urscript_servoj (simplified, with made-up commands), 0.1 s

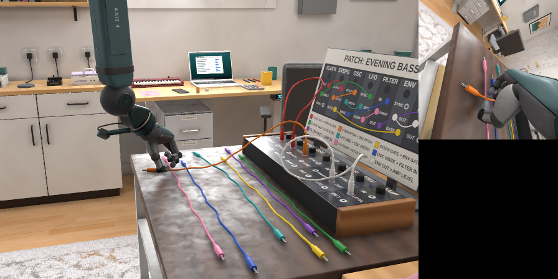R joints 0 52 126 -40 -32, 529 -6 825, 16 -32 -93, 91 42 1, 8, tips 18 30 106, 18 64 108, 6 43 74. Torso joints 705. Camera -10 -821 1188, 61 75 -28, 78 -63 -1
servoj([0.0016, 0.9005, 2.2047, -0.7012, -0.5607])
rq_move(234)
set_thumb([0.018, 0.030, 0.106])
set_index([0.018, 0.064, 0.108])
set_middle([0.006, 0.043, 0.074])
set_torso([0.705])

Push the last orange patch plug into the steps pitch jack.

servoj([-0.0050, 0.8743, 2.2223, -0.6795, -0.5421])
set_index([0.017, 0.063, 0.107])
